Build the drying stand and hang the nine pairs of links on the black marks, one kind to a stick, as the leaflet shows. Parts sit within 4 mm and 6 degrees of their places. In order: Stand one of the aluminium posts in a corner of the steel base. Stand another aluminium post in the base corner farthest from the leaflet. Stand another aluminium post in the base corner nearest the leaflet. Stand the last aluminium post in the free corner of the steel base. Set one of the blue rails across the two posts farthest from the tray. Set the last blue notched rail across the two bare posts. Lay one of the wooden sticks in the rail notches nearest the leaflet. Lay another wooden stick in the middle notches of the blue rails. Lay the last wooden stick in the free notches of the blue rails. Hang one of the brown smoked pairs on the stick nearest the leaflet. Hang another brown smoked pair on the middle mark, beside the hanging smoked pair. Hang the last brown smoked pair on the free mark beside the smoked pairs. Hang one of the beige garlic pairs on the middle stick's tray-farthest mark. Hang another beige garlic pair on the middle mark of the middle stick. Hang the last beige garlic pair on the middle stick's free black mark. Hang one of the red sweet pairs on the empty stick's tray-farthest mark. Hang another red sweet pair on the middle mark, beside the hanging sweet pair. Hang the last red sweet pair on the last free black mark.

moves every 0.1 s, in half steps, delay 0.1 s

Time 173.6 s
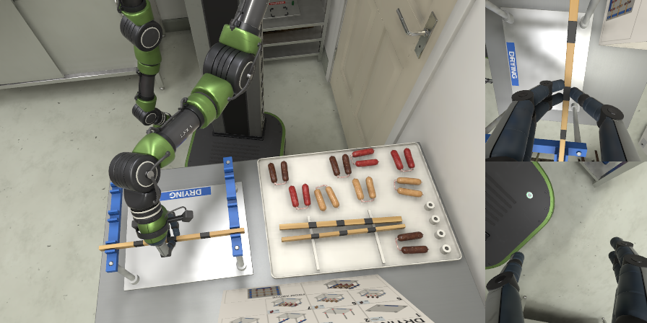C560 R394835474488599488431483429126t500425646i512574647m488574647e408695486 L443710321508600505508505400006t500513645i512490646m488490647e482662410

hold
Li500506498
Lt500497499i500503499m500503498
Lt500501500i500499500m500499500
Lt500502500i500498500m500498500
Lt500503500i500497500m500497500
Lt500504500i500496500m500496500
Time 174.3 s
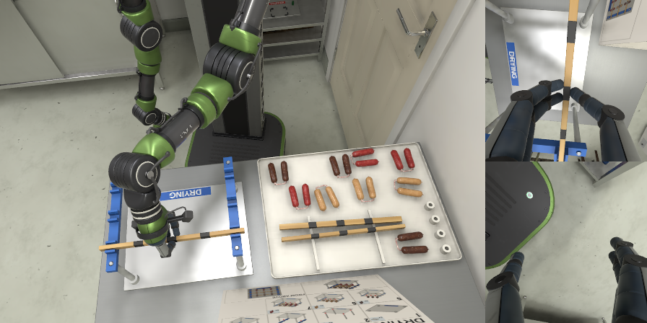C560 R394835474488599488431483429126t500425646i512574647m488574647e408695486 L443709321508600505508505400009t500514645i512488647m488488647e482662409

Lt500503500
Li500497500m500496500
hold
L502488504
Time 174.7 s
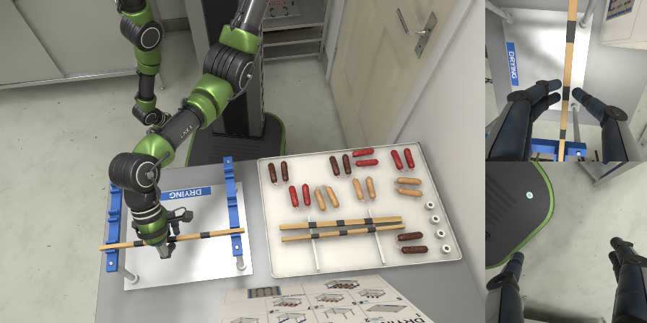C560 R394835474488599488431483429126t500425646i512574647m488574647e408695486 L443710321508600505508505400017t500518645i512484647m488484647e482662409

L504470504i500499500
L512444508
L524416514
L550408529500500502500
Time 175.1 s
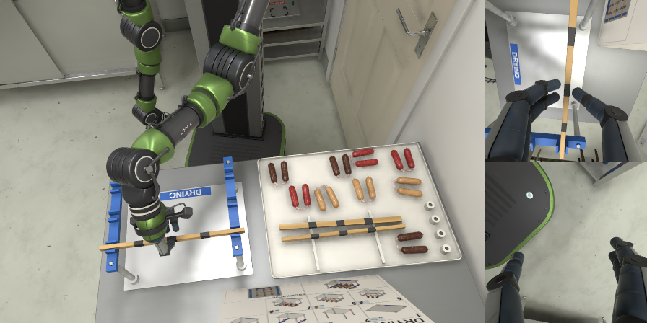C560 R394835474488599488431483429126t500425646i512574647m488574647e408695486 L444704322508600505508504400018t500518645i512483647m488483647e482662410

L578414545498500502500
L607440561498500504500
L623470569
L629502573500498504500
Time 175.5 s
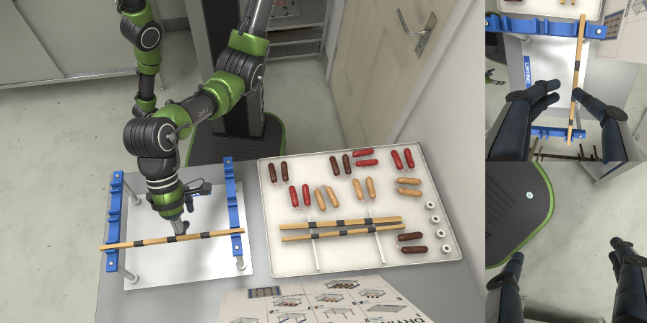C560 R394835474488599488431483429126t500425646i512574647m488574647e408695486 L457690329506600503508503400018t500518645i512483647m488483647e488669413

L629526573
L623548571500498502500
L617566567498500502500
L607582561498500504500
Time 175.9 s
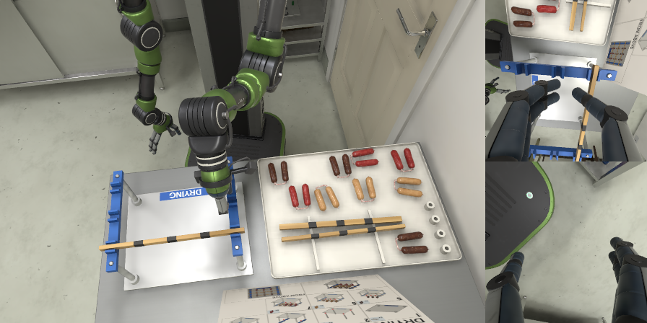C560 R394835474488599488431483429126t500425646i512574647m488574647e408695486 L478695341504600503509502400018t500518645i512483647m488483647e500681425

L599596557
L585608549498500504500
L572618543
L556620533498500502500
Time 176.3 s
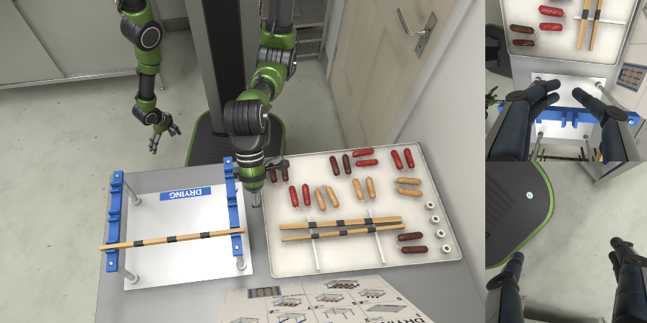C560 R394835474488599488431483429126t500425646i512574647m488574647e408695486 L493710349502600502509502400018t500518645i512483647m488483647e511690442

L540614526
L526600518498498502500
L516584512
L510568508
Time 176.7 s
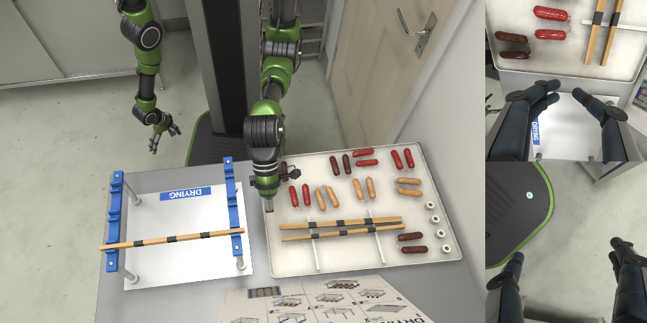C560 R394835474488599488431483429126t500425646i512574647m488574647e408695486 L501729354501600501509501400018t500518645i512483647m488483647e515693453

L506554504
L502536504
L500518502
L500506502
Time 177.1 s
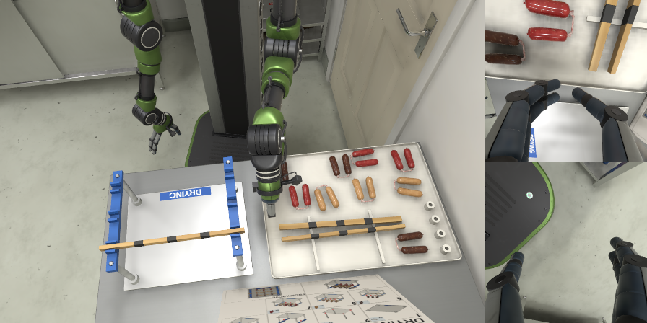C560 R394835474488599488431483429126t500425646i512574647m488574647e408695486 L503740355500600501510501400018t500518645i512483647m488483647e516693456

hold
hold
hold
B501504500
B502514500
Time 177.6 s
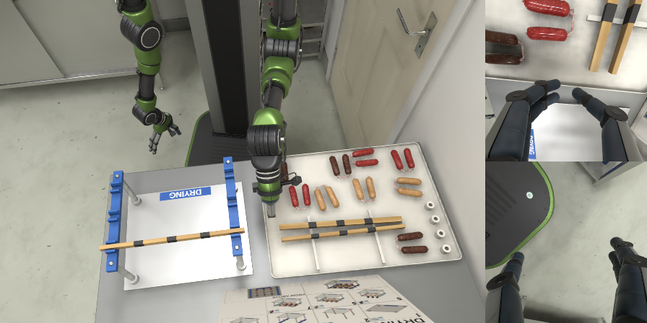C560 R394835474488599488431483429126t500425646i512574647m488574647e408695486 L503741355500600501510500400018t500518645i512483647m488483647e516694457

B505527499
B507540499
B509551499
B510558499
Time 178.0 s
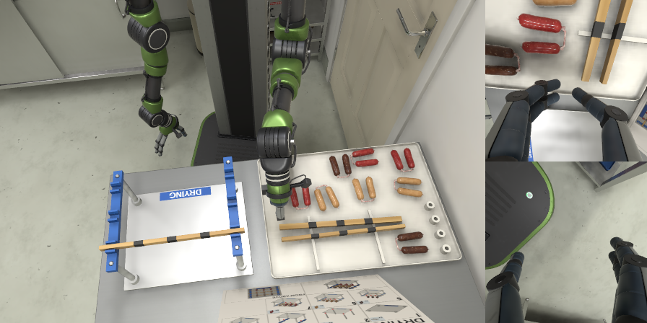C560 R401835471489599488431483430126t500425646i512574647m488574647e418695483 L509740353501600500509500400018t500518645i512483647m488483647e526693453

B511561498
B511561498
B510559499
B509552499
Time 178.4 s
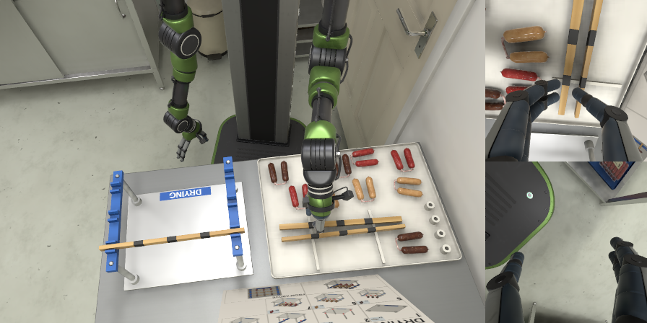C560 R426834463488599488431483430126t500425646i512574647m488574647e442695475 L533741344500600501509501400018t500518645i512483647m488483647e550693444

B507543499
B505531499
B503518500
hold
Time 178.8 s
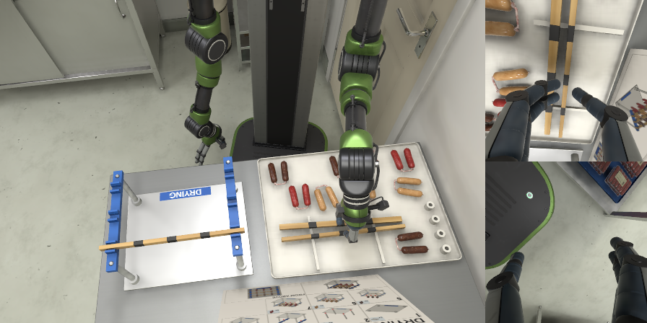C560 R446834456488599488431483430126t500425646i512574647m488574647e460695469 L553741336500600501509501400018t500518645i512483647m488483647e568694438

hold
hold
hold
hold
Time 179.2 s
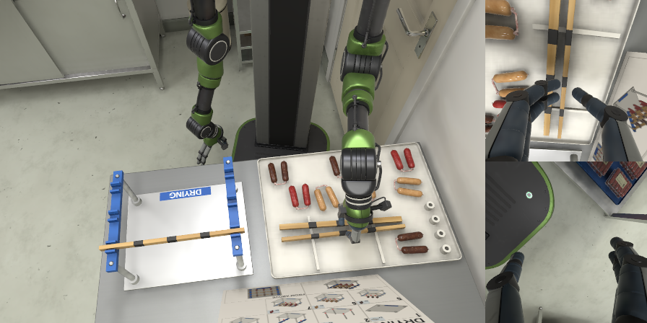C560 R447835456488599488431483430126t500425646i512574647m488574647e462695468 L554741336501600500509500400018t500518645i512483647m488483647e570694438

hold
hold
hold
hold
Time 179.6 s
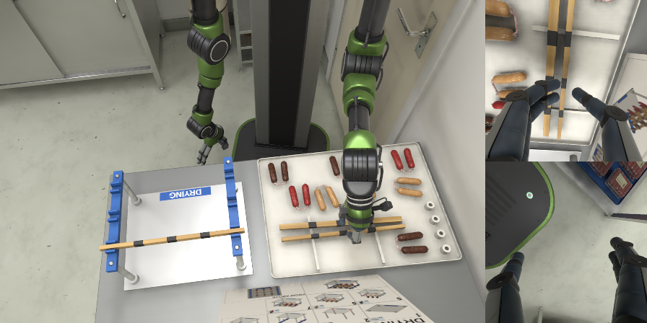C560 R448834456488599488431483430126t500425646i512574647m488574647e462695468 L555741336500600501509501400018t500518645i512483647m488483647e570693438

hold
hold
hold
L496518502
